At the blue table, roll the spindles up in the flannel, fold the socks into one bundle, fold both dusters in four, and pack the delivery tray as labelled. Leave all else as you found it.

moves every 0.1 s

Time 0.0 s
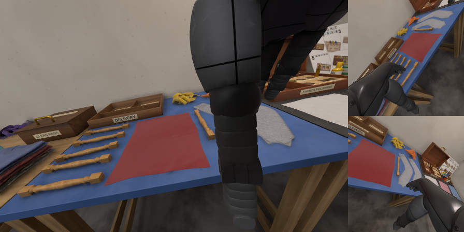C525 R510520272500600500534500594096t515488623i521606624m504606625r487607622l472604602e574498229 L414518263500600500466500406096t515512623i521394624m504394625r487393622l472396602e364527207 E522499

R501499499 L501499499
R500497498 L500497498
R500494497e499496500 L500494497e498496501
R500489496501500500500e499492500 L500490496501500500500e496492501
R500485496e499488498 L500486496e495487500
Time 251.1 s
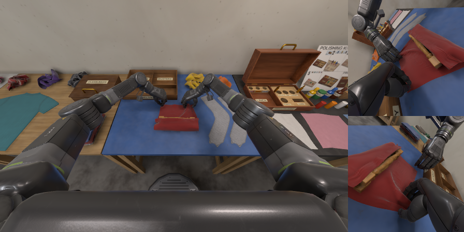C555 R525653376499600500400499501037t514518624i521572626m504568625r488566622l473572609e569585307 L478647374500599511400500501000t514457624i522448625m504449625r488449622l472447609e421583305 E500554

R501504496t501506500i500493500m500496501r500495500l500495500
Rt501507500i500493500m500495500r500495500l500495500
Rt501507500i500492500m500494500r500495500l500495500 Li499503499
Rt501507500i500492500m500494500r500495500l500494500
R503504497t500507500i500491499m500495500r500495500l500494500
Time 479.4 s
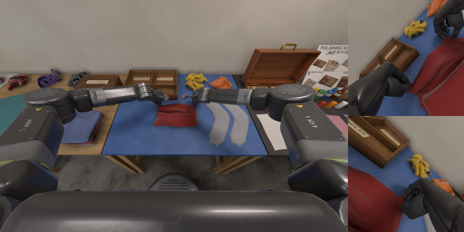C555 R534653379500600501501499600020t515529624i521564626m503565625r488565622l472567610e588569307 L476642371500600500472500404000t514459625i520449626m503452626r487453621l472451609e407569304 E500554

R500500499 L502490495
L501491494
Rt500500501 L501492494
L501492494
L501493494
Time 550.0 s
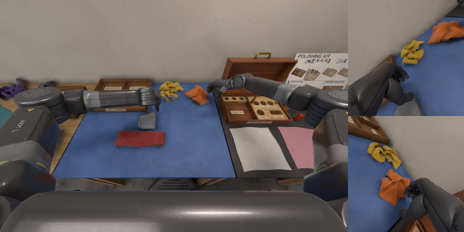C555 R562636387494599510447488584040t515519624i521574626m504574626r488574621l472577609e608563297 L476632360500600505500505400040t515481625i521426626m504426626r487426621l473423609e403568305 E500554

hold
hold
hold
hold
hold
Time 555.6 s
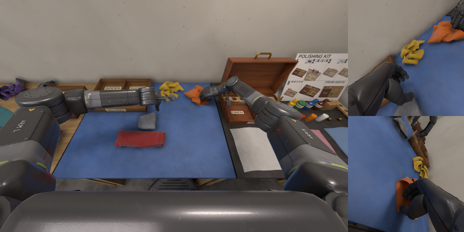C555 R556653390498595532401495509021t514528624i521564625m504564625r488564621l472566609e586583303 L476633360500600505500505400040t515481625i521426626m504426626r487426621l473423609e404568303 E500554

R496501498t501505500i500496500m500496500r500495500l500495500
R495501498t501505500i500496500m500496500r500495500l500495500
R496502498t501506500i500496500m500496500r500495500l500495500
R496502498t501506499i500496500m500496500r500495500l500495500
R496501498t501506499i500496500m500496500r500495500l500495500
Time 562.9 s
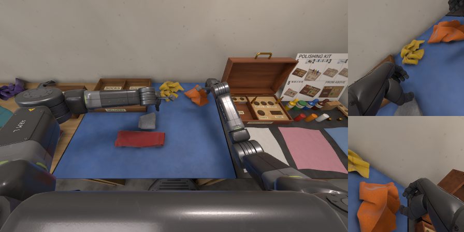C555 R555636396502594533510467594025t515527624i521567625m504567626r488568621l472570609e572615283 L476633360500600505500505400040t515481625i521426626m504426626r487426621l473423609e404568303 E500554

R505504491491517502500e498493510 L500499499
R504506492490517502500e496491511
R504507494490517501500e496489514
R504508495491516502500e498487515
R505512496492515503500e500488513
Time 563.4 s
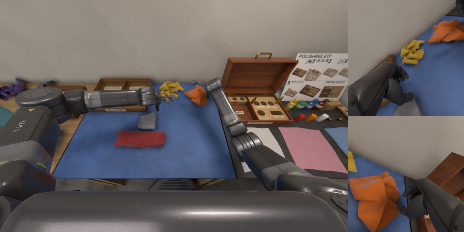C555 R558640392506599515541484590025t515527624i521567625m504567626r488568621l472570609e571610289 L476633360500600505500505400040t515481625i521426626m504426626r487426621l473423609e404568303 E500554

R505514497493514504500e497489512
R504516497493513504500e491491511
R502514498494510503500e489493509
R500512498496505502500
R500510498
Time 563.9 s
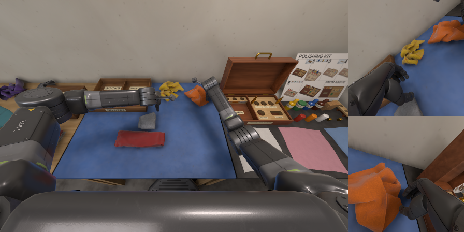C555 R559649391502600502558497581025t515527624i521567625m504567626r488568621l472570609e567606293 L476633360500600505500505400040t515481625i521426626m504426626r487426621l473423609e404568303 E500554

R501508499
R501508499500500500500
R500506499
R500504499499500501500
hold
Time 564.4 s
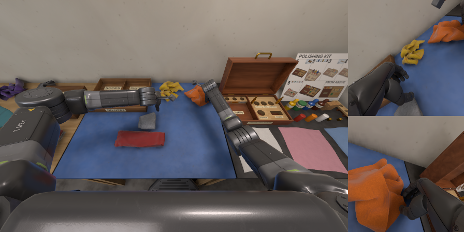C555 R559653391501600501559498581025t515527624i521567625m504567626r488568621l472570609e567607293 L476633360500600505500505400040t515481625i521426626m504426626r487426621l473423609e404568303 E500554

hold
hold
R500499499502500499500
R500500498503500498500
hold
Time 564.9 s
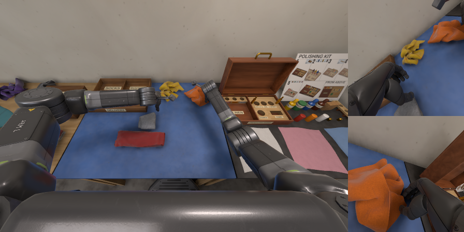C555 R559653391503600504558496581025t515527624i521567625m504567626r488568621l472570609e567607292 L476633360500600505500505400040t515481625i521426626m504426626r487426621l473423609e404568303 E500554

R500500499
hold
hold
R500501498t500502500i500498500m500497499r500498500l501497500
R499502497500501500500t500504500i500495500m500494500r500495500l501495500
R499502496l500495500
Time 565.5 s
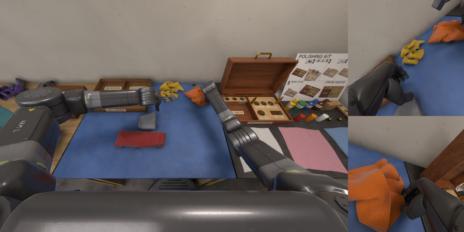C555 R559653391502600504559496581021t515528624i521565625m504565625r488566621l473567609e567608292 L476633360500600505500505400040t515481625i521426626m504426626r487426621l473423609e404568303 E500554

R499502496501500499500t500503500i500495500m500495500r500495500l500495500
R499502496t500503501i500495500m500495500r500495500l500495500
R499502496501500499500i500495500m500495500r500495500l500495500
R499502496t500503501i500495500m500495500r500495500l500495500
R499502496501500499500t500504500i500495500m500495500r500495500l500495500
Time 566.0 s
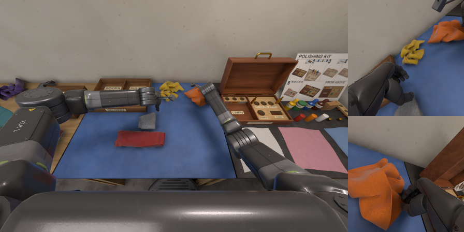C555 R558653389504600505559494581006t515535624i521557626m504556626r488557622l472559609e567609291 L476633360500600505500505400040t515481625i521426626m504426626r487426621l473423609e404568303 E500554

R499502496t500505500i500495500m500495500r500495500l500495500
R499502496t500505500i500494500m500494500r500495500l500495500
Rt500505500i500494499m500493499r500495500l500494500
Rt500505500i500494499m500491498r500495500l500494500
Rt499507499i500495498m500495497r500495500
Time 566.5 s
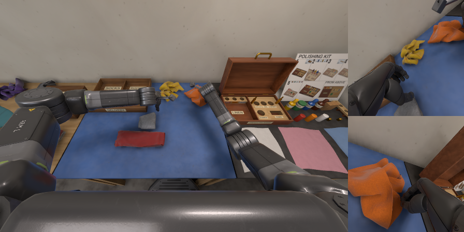C555 R558653389504600506559493581000t516539625i521551626m504551627r488550622l472551610e567610290 L476633360500600505500505400040t515481625i521426626m504426626r487426621l473423609e404568303 E500554

Rt499507500
Rt500507499m500502500
Rt501506498m500498500
Rt501515494i499490496m501493498
Rt502522491i498486495m501491497
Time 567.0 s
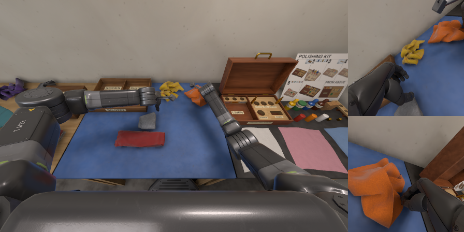C555 R558653389504600506559493581000t515544625i522551626m504548625r488547622l472549609e567610290 L476633360500600505500505400040t515481625i521426626m504426626r487426621l473423609e404568303 E500554

Rt502522491i498486495
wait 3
R501501498
R501498498
R501495498500499500500
R500491498
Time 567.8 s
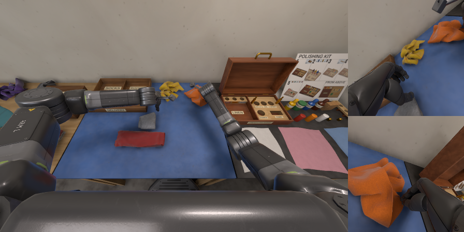C555 R558653388504600506559493581000t514545624i523549625m504547626r488547622l472549609e567610290 L476633360500600505500505400040t515481625i521426626m504426626r487426621l473423609e404568303 E500554

R499488497500499500500
R499486496500498500500
R498485495500497500500
R498484493500496500500
R498484492500496500500
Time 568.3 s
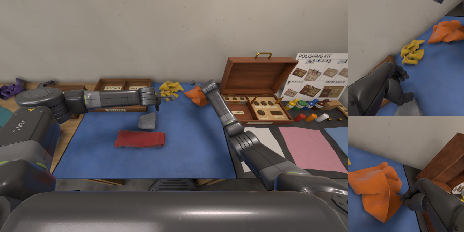C555 R557646386504600506555493583000t514545624i523549625m504547626r488547622l472549609e569611289 L476633360500600505500505400040t515481625i521426626m504426626r487426621l473423609e404568303 E500554

R498489494t501499500i498501500m500503500r500504500l500504500
hold
Rt500499500i499501501m500503500
Rt500500499
Rt501502499
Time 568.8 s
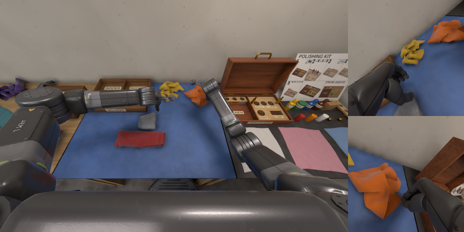C555 R556643385504600506553493584000t514542625i521551626m504550626r488551622l472553609e570611288 L476633360500600505500505400040t515481625i521426626m504426626r487426621l473423609e404568303 E500554

Rt501503498i500499499m500500499
R501499499t501504498i500498499m500499499
Rt501505498i500497499
hold
hold
R499501502499494500500t501502500i500499500m500501500r500501500l500502500
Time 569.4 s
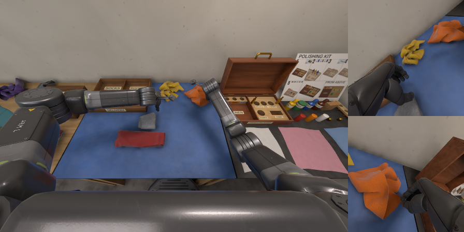C555 R556644385504600506552493585000t514543624i522551626m504550625r488551622l472553609e570611288 L476633360500600505500505400040t515481625i521426626m504426626r487426621l473423609e404568303 E500554

R497503505498488501500t501494501i500506501m500507501r500508500l500506500
R497504505498486501500t500485501i500509500m500512501r500514501l500511500
R497505504499487501500t500483500i500515500m500515500r500516500l500512500
R498506503499490501500i500513500
R499507502499492501500t501495500i499508500m500507500l501508500
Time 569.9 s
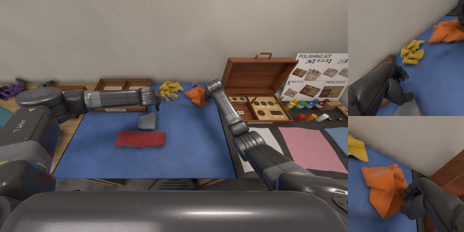C555 R555646388501600503534496594023t514527624i522565626m504565625r488567622l472565609e573610289 L476633360500600505500505400040t515481625i521426626m504426626r487426621l473423609e404568303 E500554

R499507501500494500500i499503499m500503500
R499507500500495500500t501500500
R499507499500497500500l500501500
R500506499500498500500
R500507499
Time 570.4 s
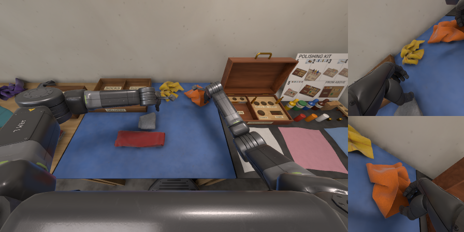C555 R555651388501600503526497597027t515526624i521568625m504568625r488569622l473570609e573610288 L476633360500600505500505400040t515481625i521426626m504426626r487426621l473423609e404568303 E500554

R500506499
R499504499
hold
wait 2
R501499499
R501501499
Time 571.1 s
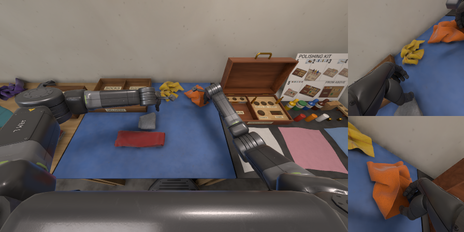C555 R555653388501600503526497597027t515526624i521568625m504568625r488569622l473570609e573610288 L476633360500600505500505400040t515481625i521426626m504426626r487426621l473423609e404568303 E500554

R500502499
R500503499
R500504499
hold
hold
hold
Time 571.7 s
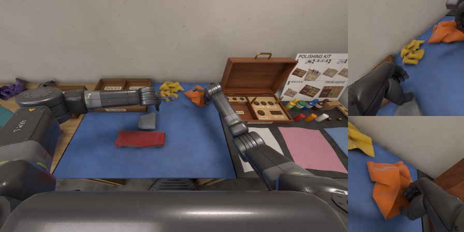C555 R554653389501600503526497597027t514526624i521568625m504568625r488569622l473570609e573610289 L476633360500600505500505400040t515481625i521426626m504426626r487426621l473423609e404568304 E500554

R501504499499500500500t501500501
R501505499497501501500
R501505499496501501500
hold
hold
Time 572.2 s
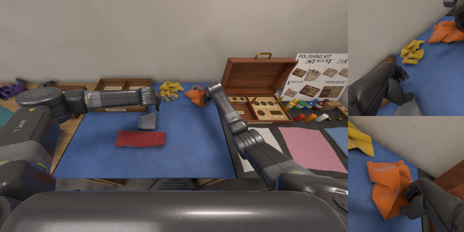C555 R555653389500600499526501596027t514526625i521568625m504568625r488569622l473570609e572609290 L476633360500600505500505400040t515481625i521426626m504426626r487426621l473423609e404568304 E500554

R500504497
Rt502500500
Ri500500501
hold
Rt501506499i500496500m500496500r500495500l500495500
Rt500506500i500494500m500495500
Rr500495500l500495500
R501505497t500504500i500495500m500495500r500495500l500494500
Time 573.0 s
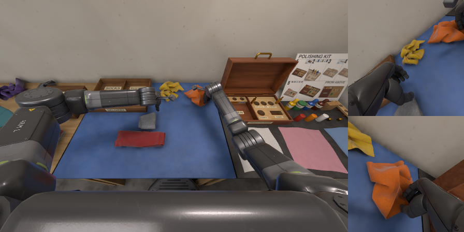C555 R554653389500600499526501596018t515530625i521563626m504563625r488564622l472565609e572609290 L476633360500600505500505400040t515481625i521426626m504426626r487426621l473423609e404568303 E500554

Rt500505500i500494500m500495500r500495500l500494500
Rt500505500i500494500m500495500r500495500l500494500
Rt500505500i500494500m500495500r500495500l500494500
R501505498t500506500i500494500m500495500r500495500l500494500
Rt500506500i500494500m500495500r500495500l500494500
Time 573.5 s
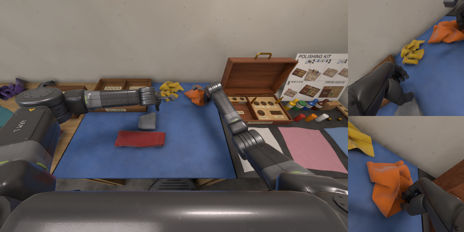C555 R554653389500600499527501596004t515536625i521555626m504555625r488556622l472555610e572609290 L476633360500600505500505400040t515481625i521426626m504426626r487426621l473423609e404568304 E500554

Rt500507499i500494499m500495500r500495500l500494500
Rt500507499i500493498m500495500r500495500l500494500
Rt500504499m500495500r500494500
Rt500503499m500494499r500495500
R501505497t501509498i499496499m500498499
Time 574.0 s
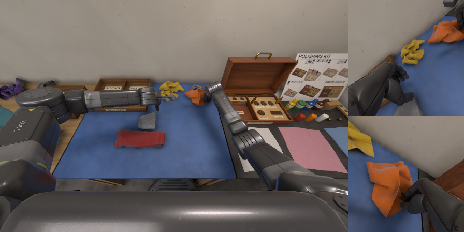C555 R554653389500600499526501596000t515536625i522552626m504551626r487548622l472549610e572609290 L476633360500600505500505400040t515481625i521426626m504426626r487426621l473423609e404568303 E500554

Rt501517495i499492497m501497498
Rt502524491i499488495m501495497
Rt503525490i499486495
R501504498
hold
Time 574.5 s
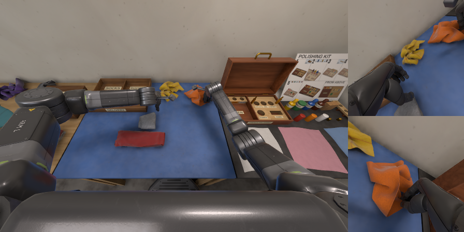C555 R554653389500600499526501596000t515538625i523551626m504552626r487547622l472549610e572609290 L476633360500600505500505400040t515481625i521426626m504426626r487426621l473423609e404568304 E500554

Rt502525490m500492496
R501505498m500492497
hold
hold
Rt502526490
hold
R501504498
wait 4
R500501497501499500500
R500497496
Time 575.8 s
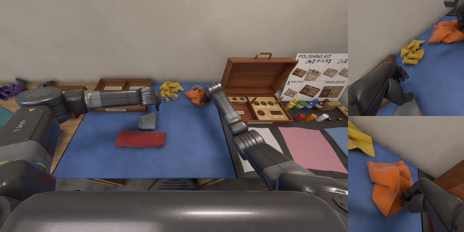C555 R554653388500600500526500597000t515538626i523551626m503552626r487547622l472549610e572609290 L476633360500600505500505400040t515481625i521426626m504426626r487426621l473423609e404568303 E500554

R500490496502499499500i497486494
R500483497
R499479496502499499500
R498476495503499500500i495487495
R498472493505498499500
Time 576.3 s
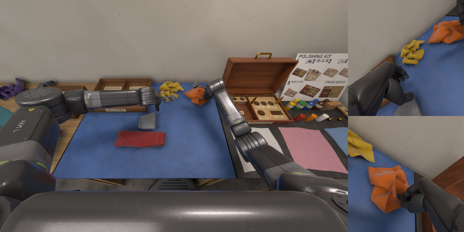C555 R554643387501600504524496597000t516538626i525551626m503553627r488547622l472549610e575610288 L476633360500600505500505400040t515481625i521426626m504426626r487426621l473423609e404568303 E500554

R497470492507498498500
R498480494505499499500
R499492497
R500499499500500500500
hold
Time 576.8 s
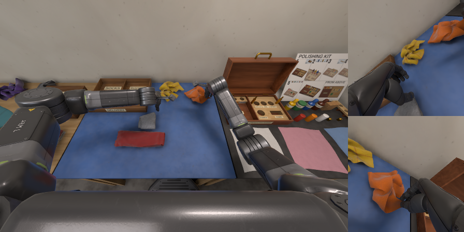C555 R553637385502599510522490597000t515538626i524550626m503553627r488547622l472549610e577611286 L476633360500600505500505400040t515481625i521426626m504426626r487426621l473423609e404568303 E500554

hold
hold
R497479495504499499500
R493459491508497498500
R492452488510497498500
R492456487510497498500
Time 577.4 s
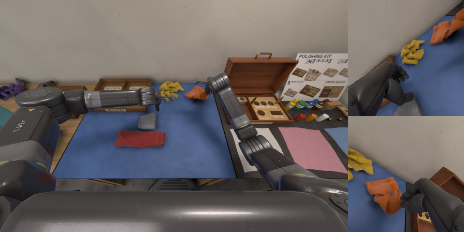C555 R551624383504598519519480596000t515538626i524550626m503552627r488547622l472549610e579611285 L476633360500600505500505400040t515481625i521426626m504426626r487426621l473423609e404568303 E500554

R491457487511497498500e509498498
R490457486511496498500
R490457486510496499500
R489458485510496499500
R489459485511497498500
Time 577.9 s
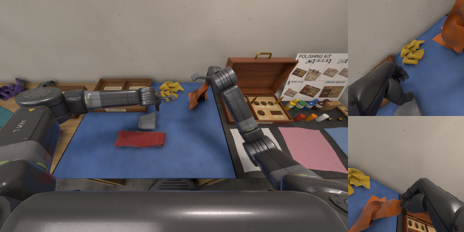C555 R546601376505592538512461591000t515538626i524550626m503552627r488547622l472549610e582610284 L476633360500600505500505400040t515481625i521426626m504426626r487426621l473423609e404568303 E500554

R490462486510497498500
R490465487508496499500
R491467487507497500500
R491468486507497500500t502527490
R491469486507497500500
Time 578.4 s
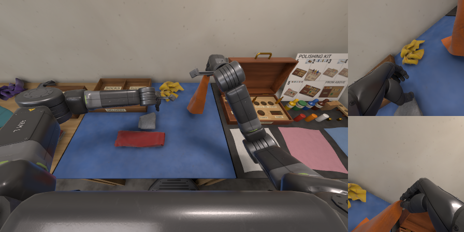C555 R541583370504585553506447585000t515538626i524550626m503552627r488547622l472549610e582608287 L476633360500600505500505400040t515481625i521426626m504426626r487426621l473423609e404568303 E500554

R490470486506497499500
R490471487506497499500m502491496e499492509
R491473487506497500500e500492508
R491474487507497500500
R491475486507497500500
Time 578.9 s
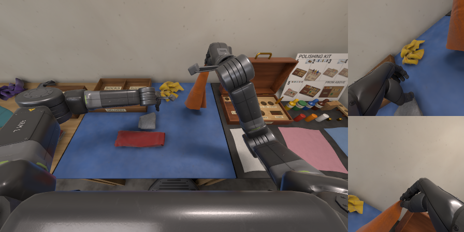C555 R535568364501578563501437578000t515538626i524550626m505553627r488547622l472549610e581605291 L476633360500600505500505400040t515481625i521426626m504426626r487426621l473423609e404568303 E500554

R492478487506498500500
R495487492504499500500
R498495496
R500499499
hold
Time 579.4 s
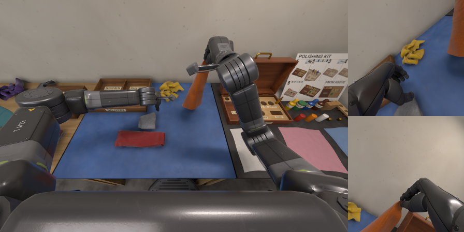C555 R533562360500574567500433574000t515538626i524550626m505553627r488547622l472549610e580604292 L476633360500600505500505400040t515481625i521426626m504426626r487426621l473423609e404568303 E500554

hold
hold
hold
hold
hold
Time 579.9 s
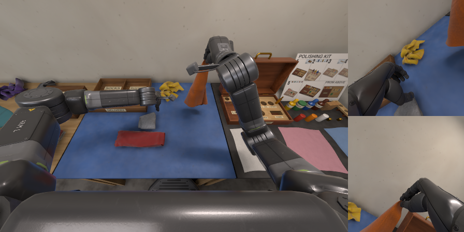C555 R533562361500574567500433574000t515538626i524550626m505553627r488547622l472549610e580604292 L476633360500600505500505400040t515481625i521426626m504426626r487426621l473423609e404568303 E500554

hold
hold
hold
hold
hold
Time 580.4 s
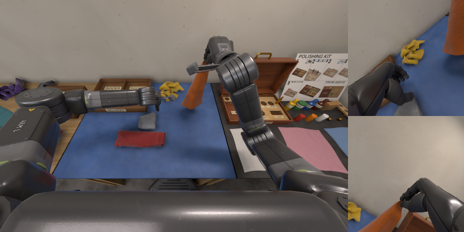C555 R533562361500574567500433574000t515538626i524550626m505553627r488547622l472549610e580604292 L476633360500600505500505400040t515481625i521426626m504426626r487426621l473423609e404568303 E500554

hold
hold
hold
hold
hold
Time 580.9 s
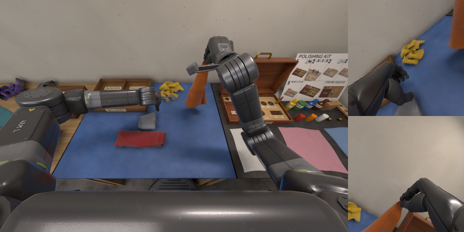C555 R533562361500574567500433574000t515538626i524550626m505553627r488547622l472549610e580604292 L476633360500600505500505400040t515481625i521426626m504426626r487426621l473423609e404568303 E500554

hold
hold
hold
hold
hold
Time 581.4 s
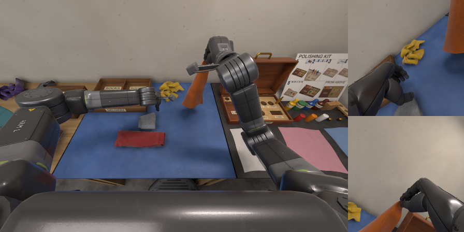C555 R533562361500574567500433574000t515538626i524550626m505553627r488547622l472549610e580604292 L476633360500600505500505400040t515481625i521426626m504426626r487426621l473423609e404568303 E500554

hold
hold
hold
hold
hold
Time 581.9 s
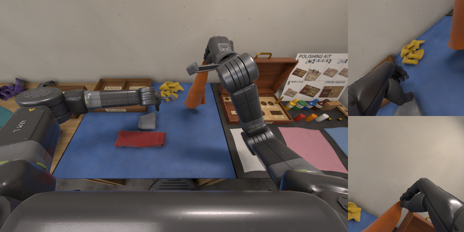C555 R533562361500574567500433574000t515538626i524550626m505553627r488547622l472549610e580604292 L476633360500600505500505400040t515481625i521426626m504426626r487426621l473423609e404568303 E500554

hold
hold
hold
hold
hold
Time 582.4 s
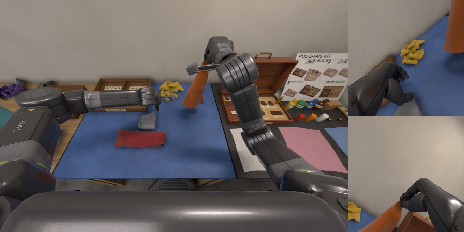C555 R533562361500574567500433574000t515538626i524550626m505553627r488547622l472549610e580604292 L476633360500600505500505400040t515481625i521426626m504426626r487426621l473423609e404568303 E500554

hold
hold
hold
hold
hold
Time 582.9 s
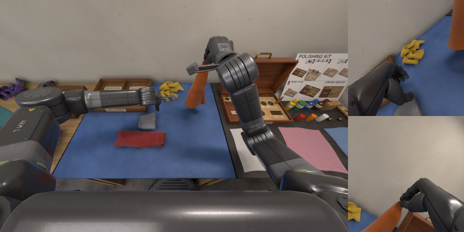C555 R533562361500574567500433574000t515538626i524550626m505553627r488547622l472549610e580604292 L476633360500600505500505400040t515481625i521426626m504426626r487426621l473423609e404568303 E500554

hold
B495497500
B483490500
B469483499
B461478499
